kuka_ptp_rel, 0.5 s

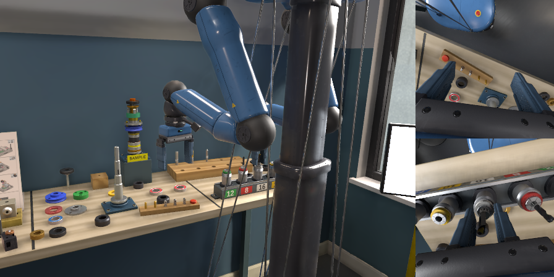R joints 9 -32 126 0 -94 4, 236 -241 126, 0 0 -100, 23 97 0, 32. L joints 3 -37 146 0 -109 -3, 205 223 222, 0 0 -100, 0 100 0, 94. Torso joints 845. Base. Camera -617 824 548, 72 -65 -24, -67 -75 2

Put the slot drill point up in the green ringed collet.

R: PTP_REL {A1 -0.22, A2 -0.09, A3 4.84, A4 0.00, A5 -4.74, A6 0.22}
L: PTP_REL {A1 0.07, A2 -0.04, A3 0.01, A4 0.01, A5 0.04, A6 -0.06}
